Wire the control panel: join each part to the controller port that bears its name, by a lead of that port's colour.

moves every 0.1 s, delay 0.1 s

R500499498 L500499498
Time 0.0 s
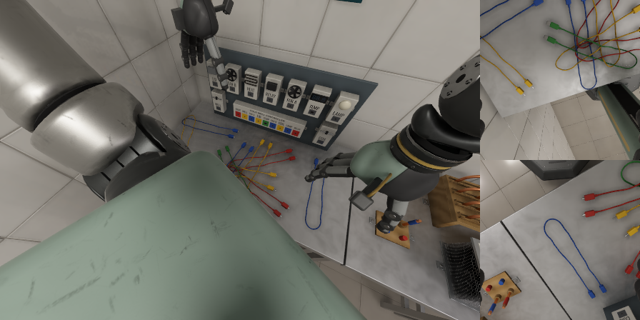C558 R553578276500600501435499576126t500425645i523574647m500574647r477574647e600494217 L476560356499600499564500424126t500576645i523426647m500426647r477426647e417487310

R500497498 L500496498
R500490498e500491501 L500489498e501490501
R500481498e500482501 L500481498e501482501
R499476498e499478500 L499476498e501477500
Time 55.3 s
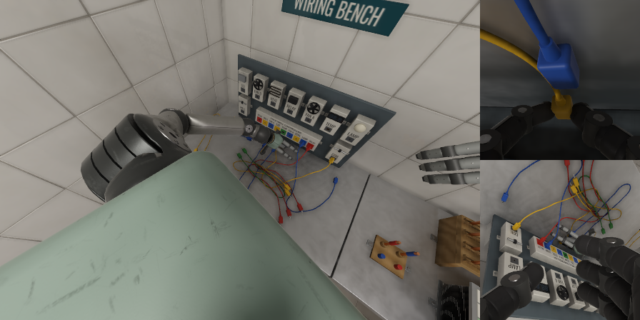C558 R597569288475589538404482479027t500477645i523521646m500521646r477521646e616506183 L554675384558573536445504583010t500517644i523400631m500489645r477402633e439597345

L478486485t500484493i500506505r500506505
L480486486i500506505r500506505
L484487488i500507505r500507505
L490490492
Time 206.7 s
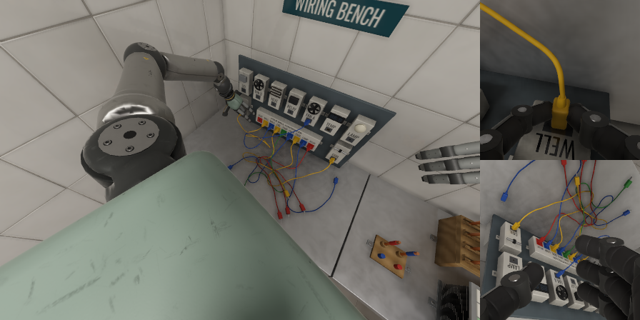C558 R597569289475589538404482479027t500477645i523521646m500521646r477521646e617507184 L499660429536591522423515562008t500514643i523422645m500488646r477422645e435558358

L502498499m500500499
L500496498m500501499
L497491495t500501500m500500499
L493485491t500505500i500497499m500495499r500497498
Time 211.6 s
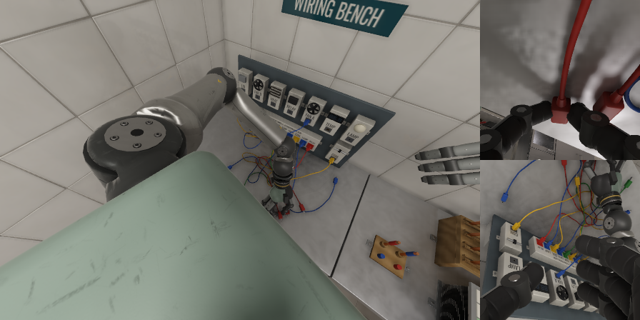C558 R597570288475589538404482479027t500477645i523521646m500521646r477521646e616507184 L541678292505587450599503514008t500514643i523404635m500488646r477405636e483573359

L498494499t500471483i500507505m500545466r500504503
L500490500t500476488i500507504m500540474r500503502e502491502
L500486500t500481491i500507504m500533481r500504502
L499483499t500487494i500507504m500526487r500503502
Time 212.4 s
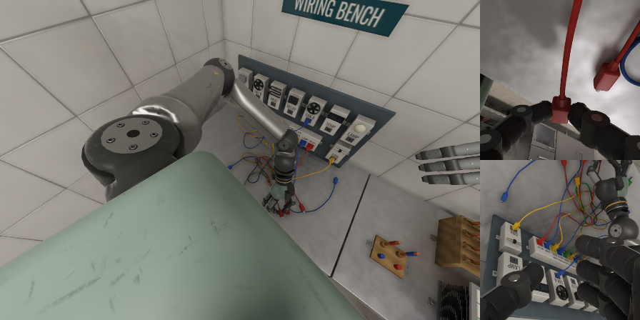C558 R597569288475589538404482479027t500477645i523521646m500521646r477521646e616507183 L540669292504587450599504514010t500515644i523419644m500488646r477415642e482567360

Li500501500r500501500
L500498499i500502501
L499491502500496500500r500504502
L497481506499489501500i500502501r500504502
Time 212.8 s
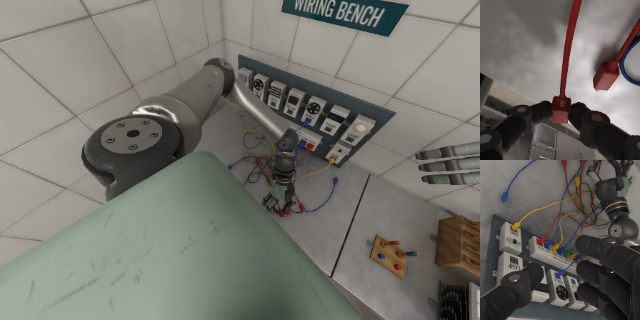C558 R597569288475589538404482479027t500477645i523521646m500521646r477521646e616506183 L540669292504587450599504515010t500515644i523421645m500488646r477415642e482567360

L495471511498482501500
L493463517498476501500r500504502
L490461526497471502500
L488465536495468502500
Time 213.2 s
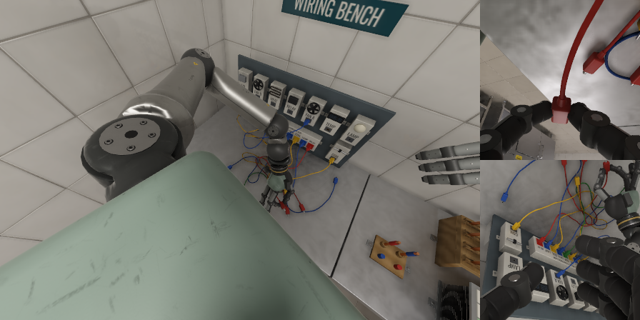C558 R597569288475589538404482479027t500477645i523521646m500521646r477521646e616507183 L538653300520586452587507549010t500515644i523422645m500488646r477420644e461561363

L486477546493467502500t500481492m500530483r500502501
L484488555492467501500t500482492i500501500m500530484r500502501
L482494560490468501500t500485494m500525487
L483495562489468500500t500482492m500530483r500501500
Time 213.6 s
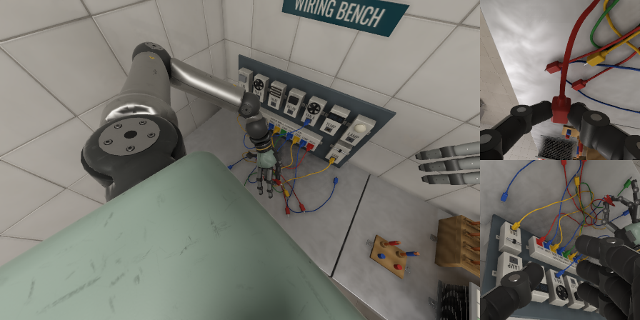C558 R597569288475589538404482479027t500477645i523521646m500521646r477521646e616507183 L532646323541581458553517583009t500515644i523423645m500488646r477421645e433557357

L483496560487469499500t500483493m500528485r500501500
L483495560486469499500t500480490m500533481
L482495560484469499500t500477488i500499500m500537477
L483496558484471498500t500473485m500541472
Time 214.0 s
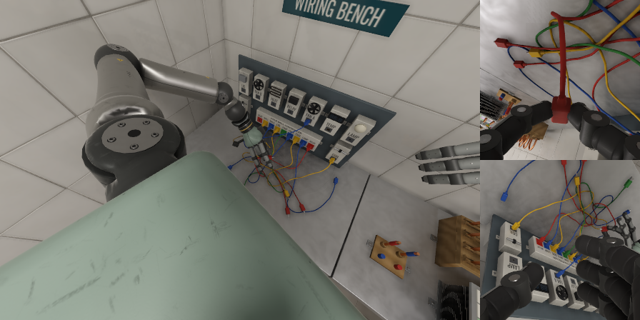C558 R597569288475589538404482479027t500477645i523521646m500521646r477521646e616507183 L525645350561572465510537593009t500515644i523423645m500488646r477422645e418556350

L483496559483472496500t500470483m500544467
L483495558482473495500t500468480m500547462
L483495558480473494500
L484498556479474494500
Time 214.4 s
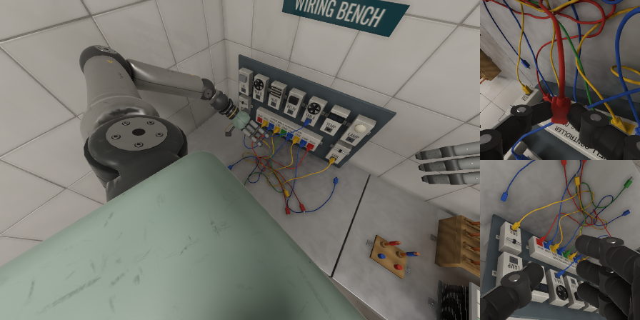C558 R597569288475589538404482479027t500477645i523521646m500521646r477521646e616507183 L518643377578558476477562575008t500514643i523422645m500488646r477422645e415555347

L486510551478475494500t500469481
L488522544478477493500e522516513
L493531533480481492500
L499533526484485492500
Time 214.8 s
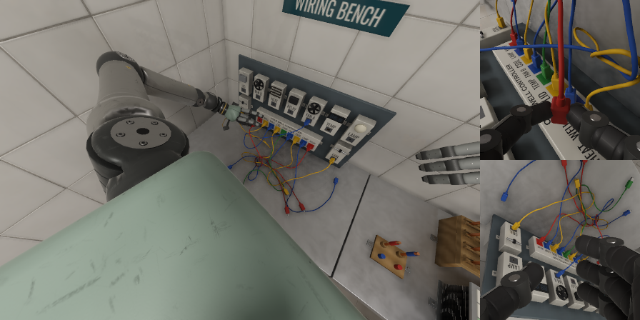C558 R597569288475589538404482479027t500477645i523521646m500521646r477521646e616507183 L514649396588546486464582545008t500514643i523422645m500488646r477422645e420559350

L504529518490491495500
L509516513496496497500
L507506507t500473484i500502500m500543469r500501501
Lt500478489i500504501m500537477r500505502
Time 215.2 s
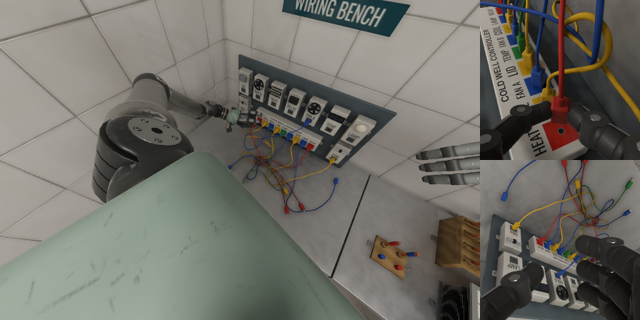C558 R597569288475589538404482479027t500477645i523521646m500521646r477521646e616507183 L516660404592539491465589529008t500514643i523423645m500488646r477422645e433576353

Lt500483493i500505502m500529484
Lt500486494i500502501m500525487r500503501
Li500499500r500499499
hold
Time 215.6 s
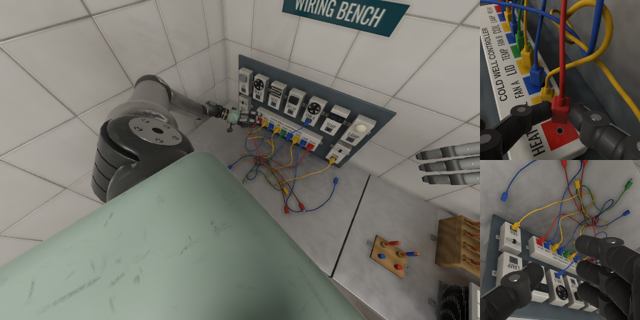C558 R597569288475589538404482479027t500477645i523521646m500521646r477521646e616507183 L516660405592539491465589529009t500515644i523426647m500488646r477426647e433576353

Li500497499r500497499
hold
hold
L501498500
L503499502
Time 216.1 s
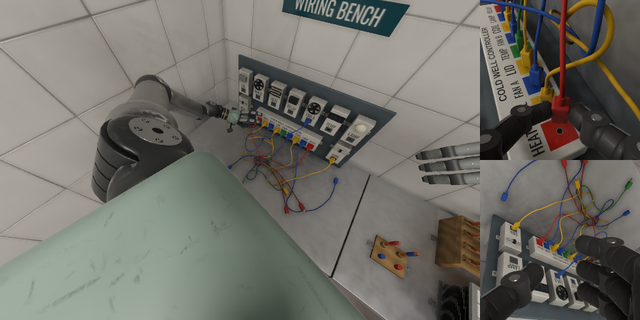C558 R597569288475589538404482479027t500477645i523521646m500521646r477521646e616507183 L516660405592539491465589529009t500515644i523424646m500488646r477423646e433576353

L504499503
L504499503
L503499503
L502499503
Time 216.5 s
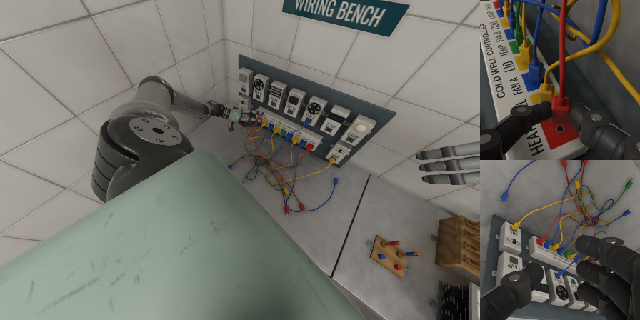C558 R597569288475589538404482479027t500477645i523521646m500521646r477521646e616506183 L518660407592539491465589529009t500515644i523423646m500488646r477423646e435577354

L503499503
L504498502501500500500
L503498503
L503498503
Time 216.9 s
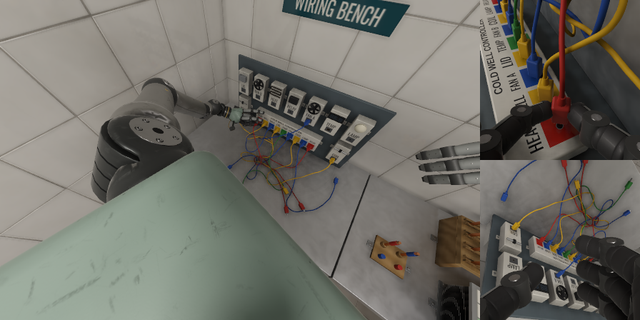C558 R597569288475589538404482479027t500477645i523521646m500521646r477521646e616507183 L519660409592539491465589530009t500515644i523423646m500488646r477423646e437579354

L503499503
L503499503
L504499502
L504498503t500483492i500499499m500528485r500499499
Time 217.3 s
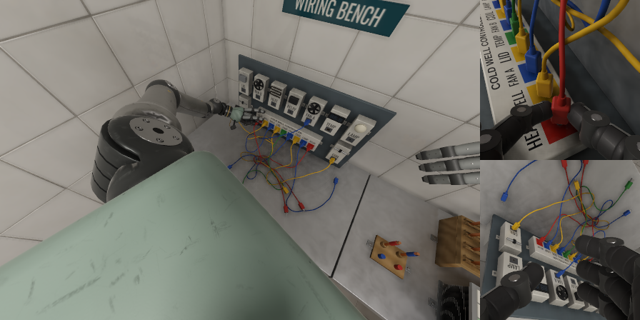C558 R597569288475589538404482479027t500477645i523521646m500521646r477521646e616507183 L520660410592539491465589530009t500515644i523423646m500488646r477423646e439580354

L505498504t500480490m500533481
L506499504500500500500t500476488m500537477
L507499505t500474486m500541472
L508499505t500471483m500544467
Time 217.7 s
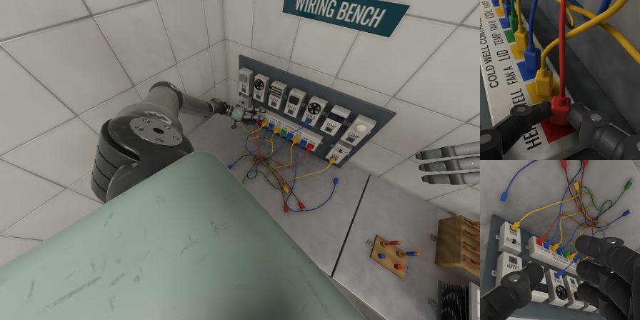C558 R597569288475589538404483479027t500477645i523521646m500521646r477521646e617507184 L522660412592539491465589530009t500514644i523423645m500488646r477422645e442582355

L508499505t500468480m500547462
L508499505t500469481
L509499506
L511499508
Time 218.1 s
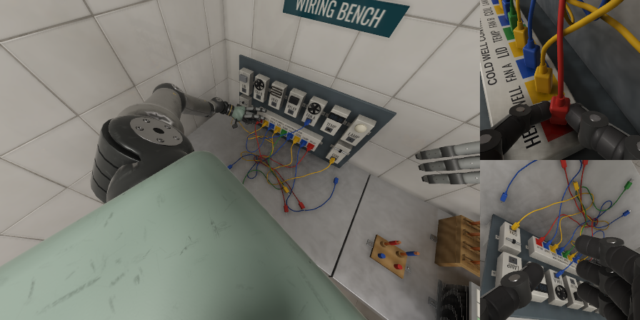C558 R597569289475589538404483479027t500477645i523521646m500521646r477521646e617507184 L522660413592539490465589530008t500513643i523423645m500487646r477422645e443583355

L512499509
L501500500500500500500
hold
hold
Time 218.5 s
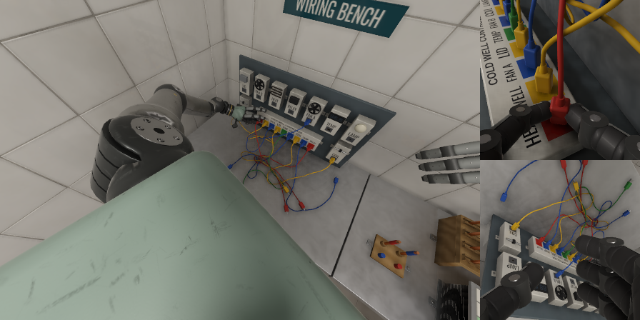C558 R598569289475589538404482479027t500477645i523521646m500521646r477521646e617507184 L522660413591539489465589529008t500513642i523423645m500487646r477422645e443583355

hold
hold
hold
hold
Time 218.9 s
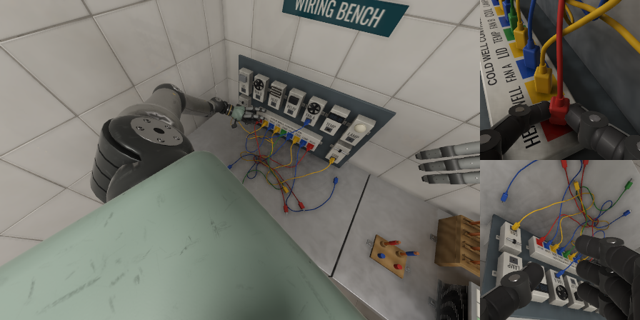C558 R597569289475589538404482479027t500477645i523521646m500521646r477521646e617507184 L522660413592539490466589529008t500513642i523423645m500487646r477422645e443583355

L503500500
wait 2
L502500500t500484492m500529485
L501500500t500501500m500501500
Lm500500501
L500499499t500501500m500501500
L499499499t500501500m500501499
L497497498i500498499m500502499r500498499
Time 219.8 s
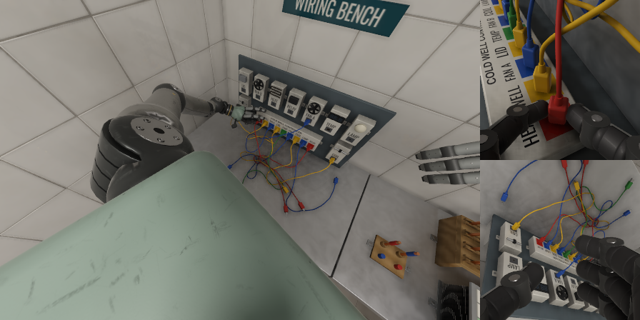C558 R597569288475589538404482479027t500477645i523521646m500521646r477521646e616507183 L521660412592539490465589529013t500514643i523423645m500484647r477422645e442583354

L491495498t500504500m500499499
L484493497t500508501i500490495m500495499r500490495
L474490488t500508502i500484491m500494499r500484491
L466487478500501500500m500495500
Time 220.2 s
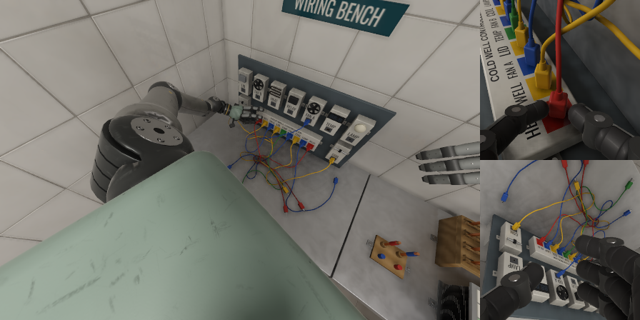C558 R597569288475589538404482479027t500477645i523521646m500521646r477521646e616506183 L517659412591539490465589529017t500517643i523420644m500483647r477420644e439581354

L464480466501503501500t500503501i500488492m500498500r500488492
L466475455502505502500t500501501i500490493r500490493
L469471449502506502500i500492494r500492494
L474471446503509503500i500494495
